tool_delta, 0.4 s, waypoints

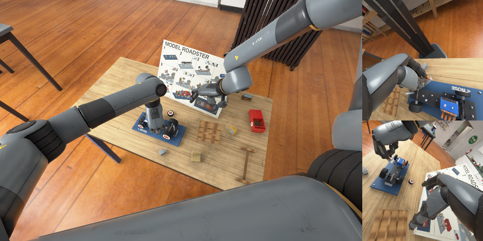R 101 559 436, 1 100 0, -79 1 61, 96, tips 17 -13 122, 29 106 123, 6 107 125, -18 107 121. L -122 621 355, -7 98 20, -29 -21 93, 0, tips 17 -41 123, 24 -55 125, 6 -54 124, -14 -43 56. Base. Head -13 58. Camera 735, 0 85 53, 100 0 0

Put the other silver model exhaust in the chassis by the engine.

R500500500t500500500i500500500m500500500r500500500 L521535506498489550500t504476489i499514494m500512494r500500500 B500500500 E501500
